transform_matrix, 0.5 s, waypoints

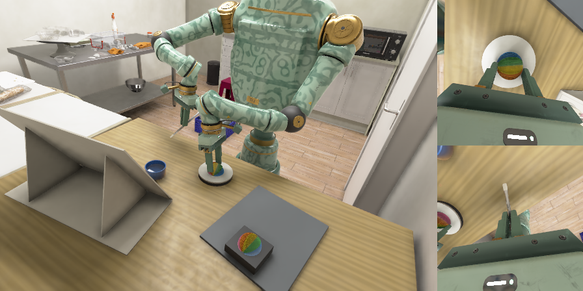R 385 -149 98, 10 -2 -99, -23 -97 0, 6. L 443 70 42, 4 21 -98, 97 24 9, 52. Base. Camera 967 501 554, -66 -53 -54, -66 75 7
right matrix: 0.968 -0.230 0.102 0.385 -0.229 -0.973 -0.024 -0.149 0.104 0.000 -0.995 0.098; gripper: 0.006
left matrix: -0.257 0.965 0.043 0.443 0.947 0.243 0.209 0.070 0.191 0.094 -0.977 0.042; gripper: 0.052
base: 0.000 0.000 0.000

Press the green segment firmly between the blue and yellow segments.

right matrix: 0.968 -0.230 0.101 0.385 -0.229 -0.973 -0.024 -0.149 0.104 0.000 -0.995 0.098; gripper: 0.000
left matrix: -0.216 0.973 0.084 0.443 0.957 0.194 0.217 0.070 0.194 0.127 -0.973 0.038; gripper: 0.051
